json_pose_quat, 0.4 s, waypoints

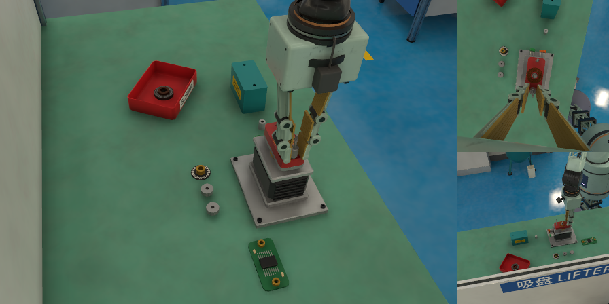R 515 422 160, 0 0 -100, -25 -97 0, 23. Base. Camera 102 818 732, 58 -36 -73, -50 -87 3
{"arm": {"position": [0.515, 0.422, 0.160], "rotation": [0.000, 0.992, -0.126, 0.000], "gripper": 0.023}, "base": [0.000, 0.000, 0.000]}

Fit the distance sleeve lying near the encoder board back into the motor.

{"arm": {"position": [0.515, 0.422, 0.164], "rotation": [0.001, 0.992, -0.127, 0.000], "gripper": 0.029}}
